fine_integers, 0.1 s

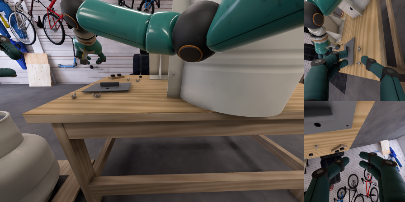R 694 259 751, 79 36 -50, -27 93 24, 22, tips 0 -20 146, 12 19 146, -12 19 147. L 416 300 755, 64 -64 -42, -58 -4 -82, 28, tips 0 24 146, 12 -22 147, -12 -21 146. Base. Head -2 23. Camera 176 -3 761, 92 -3 -39, -3 -100 0
69375,25915,75123,-1572,21132,4217,2175,0,-1981,14556,1151,1937,14626,-1151,1869,14660,41611,30029,75548,-14579,20400,-15789,2829,0,2357,14595,1151,-2224,14677,-1151,-2141,14612,0,0,0,-276,3994

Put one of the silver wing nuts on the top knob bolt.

68800,26000,75324,-4513,21746,2246,2196,0,-1992,14554,1151,1946,14620,-1151,1879,14655,41605,30027,75549,-14575,20404,-15795,2807,0,2416,14588,1152,-2194,14669,-1152,-2061,14642,-1,1,1,-282,3994
